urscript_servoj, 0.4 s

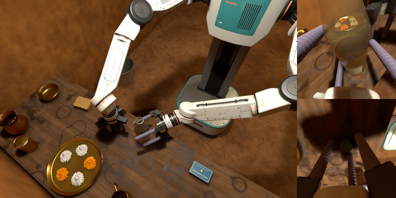R joints 95 22 46 45 103 77 -139, 790 -300 816, 1 0 -100, -76 -65 0, 64. L joints 76 15 72 77 -37 35 109, 785 -154 875, 77 -60 -21, -61 -79 0, 116. Torso joints 736. Camera 979 79 1618, -43 -34 -84, -54 84 -7
servoj([1.6656, 0.3816, 0.8074, 0.7860, 1.8057, 1.3481, -2.4261]) # right
rq_move(114) # right
servoj([1.3217, 0.2550, 1.2509, 1.3438, -0.6512, 0.6106, 1.9015]) # left
rq_move(0) # left
set_torso([0.736])

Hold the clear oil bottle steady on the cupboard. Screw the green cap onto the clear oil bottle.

servoj([1.6644, 0.3826, 0.8078, 0.7852, 1.8065, 1.3486, -2.4209]) # right
rq_move(202) # right
servoj([1.3236, 0.2539, 1.2495, 1.3426, -0.6465, 0.6094, 1.9007]) # left
rq_move(88) # left
